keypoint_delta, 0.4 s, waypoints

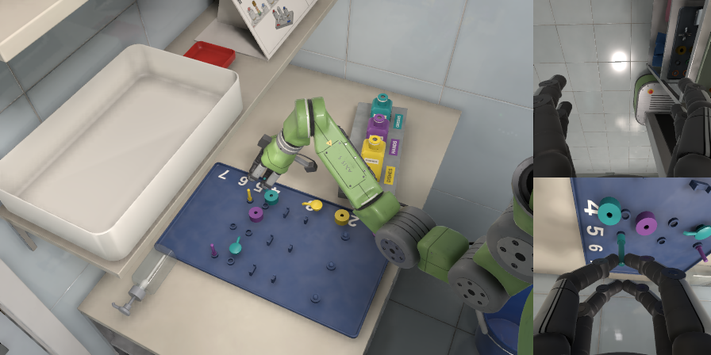R -80 914 765, -49 86 13, -27 0 -96, 4, tips 18 -10 147, 18 9 147, -18 7 146, -18 -6 146. L -259 990 108, 0 100 0, 51 0 86, 126, tips 18 74 147, 18 -74 147, -18 -74 147, -18 74 147. Base. Camera 1873, -5 77 64, 100 7 0

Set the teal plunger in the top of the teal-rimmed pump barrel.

R613466587499500496502501504t500504499i500493498m500498499r500502499 L500500500500500500500500500 B500500500
